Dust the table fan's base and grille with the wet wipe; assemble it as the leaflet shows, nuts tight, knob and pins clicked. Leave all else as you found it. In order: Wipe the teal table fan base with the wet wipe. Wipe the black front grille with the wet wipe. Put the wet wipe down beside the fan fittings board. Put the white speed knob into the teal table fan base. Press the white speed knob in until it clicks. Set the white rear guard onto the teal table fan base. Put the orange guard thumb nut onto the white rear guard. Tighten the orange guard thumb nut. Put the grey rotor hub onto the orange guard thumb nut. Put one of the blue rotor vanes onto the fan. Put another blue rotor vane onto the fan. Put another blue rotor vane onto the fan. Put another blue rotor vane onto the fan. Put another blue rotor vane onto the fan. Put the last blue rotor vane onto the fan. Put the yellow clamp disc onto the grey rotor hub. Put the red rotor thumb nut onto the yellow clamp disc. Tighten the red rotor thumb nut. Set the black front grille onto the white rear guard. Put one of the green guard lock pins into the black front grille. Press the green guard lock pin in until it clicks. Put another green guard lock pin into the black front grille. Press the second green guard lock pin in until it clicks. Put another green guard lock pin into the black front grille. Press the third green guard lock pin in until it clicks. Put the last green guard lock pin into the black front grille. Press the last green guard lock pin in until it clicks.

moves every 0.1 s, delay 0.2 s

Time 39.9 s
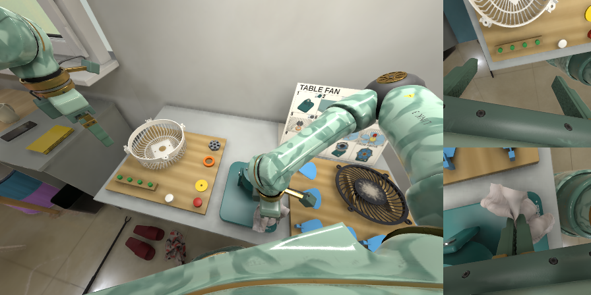C553 R536624284524596489476494403002e582547317 L412577319500600500578500438110e372527259

R548481528499504500500
R550483524500505500500
R552486520501506501500
R555490515502509502500
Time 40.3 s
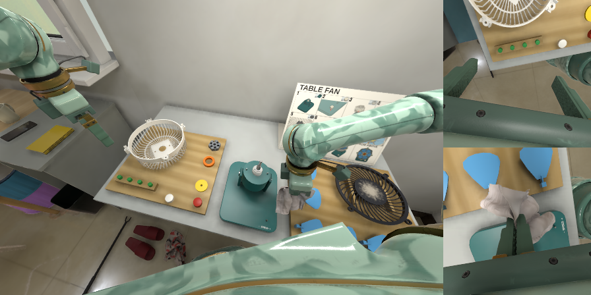C553 R559615296521597485470492405002e615538294 L412577319500600500578500438110e372527259

R558493511504511502500
R561496506505512503500
R563498503505513503500
R563499502506514503500e508517433
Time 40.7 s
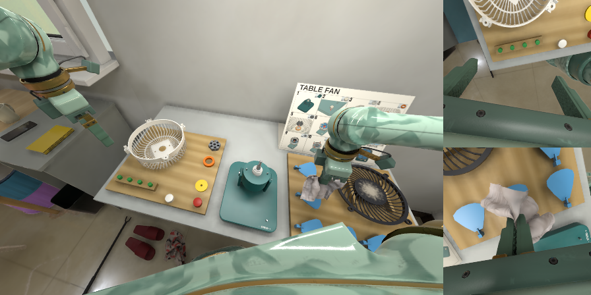C553 R580612301515598487459494409002e628541272 L412577319500600500578500438110e372527259

R563499503506515503500e502519442
R563499502506515503500e498515452
R563499502505514503500e496513464
R560502502505513503500e495514474
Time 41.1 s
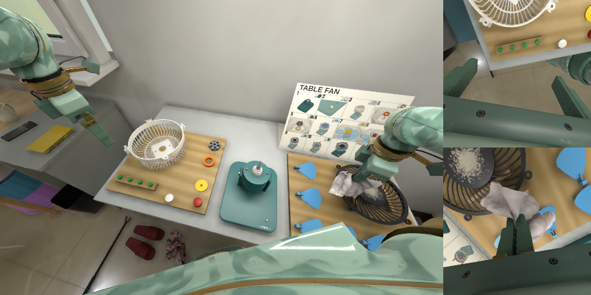C553 R610611302506600494439498421002e632550239 L412577319500600500578500438110e372527259

R554507502505512503500e495514483
R541517502504510502500e496513491
R528527501503506501500e497513498
R515536501502503500500e497514500
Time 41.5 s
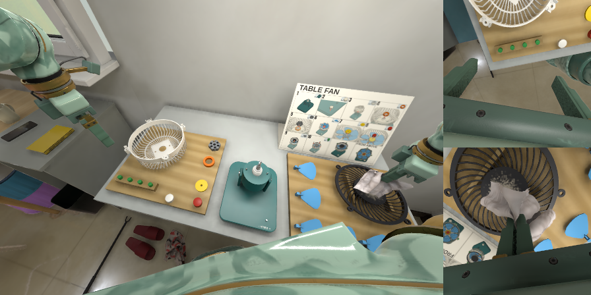C553 R630614303500600499428499431002e631555232 L412577320500600500578500438110e372527259

R505541501e498511504
R501536500e498510505
R500527499e498509504
R500517500e499506504
